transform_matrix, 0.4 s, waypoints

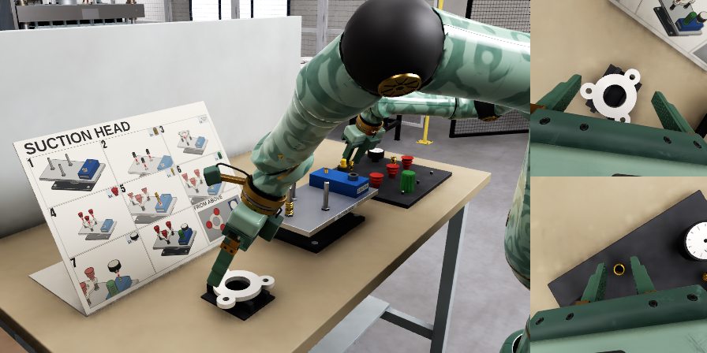R 605 -279 40, 41 -18 -90, -41 -91 -1, 36. L 515 401 73, 41 11 -91, 26 -97 0, 110. Base. Camera 75 951 482, 52 -78 -35, -83 -56 0
right matrix: 0.814 -0.413 0.407 0.605 -0.372 -0.911 -0.179 -0.279 0.445 -0.006 -0.896 0.040; gripper: 0.036
left matrix: 0.877 0.256 0.406 0.515 0.231 -0.967 0.112 0.401 0.421 -0.005 -0.907 0.073; gripper: 0.110
base: 0.000 0.000 0.000

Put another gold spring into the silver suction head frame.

right matrix: 0.814 -0.413 0.409 0.605 -0.372 -0.911 -0.178 -0.279 0.446 -0.007 -0.895 0.037
left matrix: 0.877 0.256 0.406 0.515 0.230 -0.967 0.112 0.402 0.421 -0.005 -0.907 0.073
